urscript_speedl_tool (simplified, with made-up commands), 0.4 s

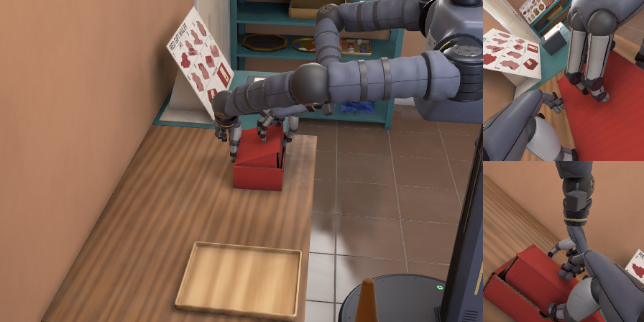R 92 858 1565, -32 95 0, -95 -32 -1, 47, tips 16 13 125, 24 74 125, 7 75 125, -9 40 63, -21 40 57. L -21 900 1575, 0 100 0, -3 0 -100, 72, tips 16 -4 124, 24 -90 125, 6 -90 125, -10 -40 66, -21 -39 59. Base. Camera 1763, 0 51 86, 100 0 0

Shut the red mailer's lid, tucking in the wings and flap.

right: speedl(in_tool([0.002, -0.020, 0.001, 0.27, 0.02, 0.00]), a=5)
right: rq_move(50)
right: set_thumb([-0.001, -0.036, -0.002])
right: set_index([-0.002, 0.056, -0.003])
right: set_middle([-0.002, 0.054, -0.003])
right: set_ring([0.000, 0.000, 0.005])
right: set_little([-0.001, 0.000, 0.005])
left: speedl(in_tool([0.000, 0.000, 0.000, 0.00, 0.00, 0.00]), a=5)
left: rq_move(66)
left: set_thumb([-0.001, -0.002, 0.003])
left: set_index([-0.002, 0.003, 0.000])
left: set_middle([0.000, 0.000, 0.000])
left: set_ring([0.000, 0.000, 0.000])
left: set_little([0.000, 0.000, 0.000])
set_base([0.000, 0.000, 0.000])
